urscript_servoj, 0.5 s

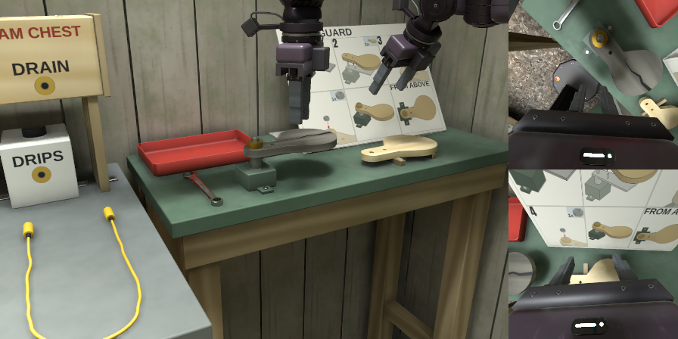R joints -22 15 -2 118 -15 -61 26, 450 -234 150, 55 0 -84, 1 -100 0, 70. L joints 93 15 -129 107 -53 -7 -146, 364 64 144, 0 0 -100, 58 -81 0, 26. Torso joints 947. Base. Camera -259 516 330, 81 -47 -35, -51 -86 -2
servoj([-0.3814, 0.2550, -0.0266, 2.0528, -0.2579, -1.0601, 0.4468]) # right
rq_move(93) # right
servoj([1.6302, 0.2658, -2.2455, 1.8646, -0.9241, -0.1238, -2.5510]) # left
rq_move(195) # left
set_torso([0.947])
set_base([0.000, 0.000, 0.0000])

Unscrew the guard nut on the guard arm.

servoj([-0.3983, 0.2506, -0.0103, 2.0641, -0.2710, -1.0515, 0.4494]) # right
servoj([1.6303, 0.2567, -2.2402, 1.8744, -0.9319, -0.1316, -2.5340]) # left
set_base([0.065, 0.088, -0.1097])
